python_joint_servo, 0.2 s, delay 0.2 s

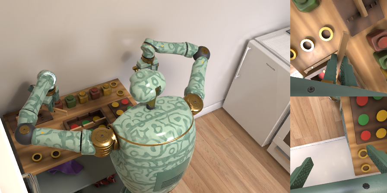R joints 127 48 -94 115 -108 118 -152, 431 -200 1065, -1 0 -100, 0 100 0, 110. L joints 107 63 -83 106 141 -127 -47, 482 334 1010, 1 0 -100, 70 -72 0, 9. Torso joints 258. Base. Camera -627 591 2238, 56 -43 -71, -52 -85 10
right.servo_j([2.209, 0.835, -1.649, 2.010, -1.886, 2.064, -2.655])
right.gripper.move(0.110)
left.servo_j([1.870, 1.097, -1.442, 1.842, 2.455, -2.208, -0.828])
left.gripper.move(0.009)
torso.move(0.258)
base.move(0.000, 0.000, 0.000)

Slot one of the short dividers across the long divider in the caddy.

left.servo_j([1.792, 1.007, -1.380, 2.127, 2.459, -2.168, -1.023])
left.gripper.move(0.000)
